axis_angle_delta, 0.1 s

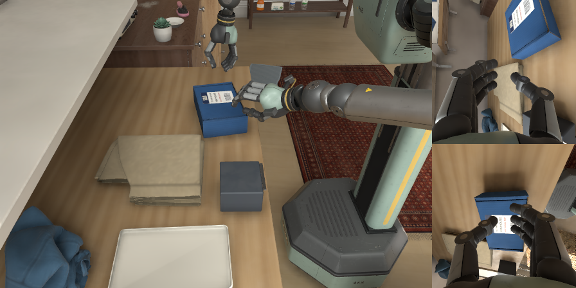R 577 -119 159, 14 2 -99, -98 -15 -14, 22, tips 0 -21 145, 23 19 147, 0 20 147, -23 19 147. L 521 190 185, 68 -58 -45, -48 10 -87, 23, tips 0 21 145, 23 -20 147, 0 -20 147, -23 -20 147. Base. Camera 621 1012 721, -2 -77 -64, -100 3 -1

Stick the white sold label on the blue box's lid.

right position: 1.0 -4.4 2.4; rotation: -0.89 0.42 -0.20 0.2; gripper: 2.6; thumb: 0.0 -0.3 0.0; index: 0.0 0.2 0.0; middle: 0.0 0.2 0.0; ring: 0.0 0.2 0.0
left position: 0.0 0.0 -0.1; gripper: 2.4; thumb: 0.0 0.0 0.0; index: 0.0 0.0 0.0; middle: 0.0 0.0 0.0; ring: 0.0 0.0 0.0
base: 0.0 0.0 0.0
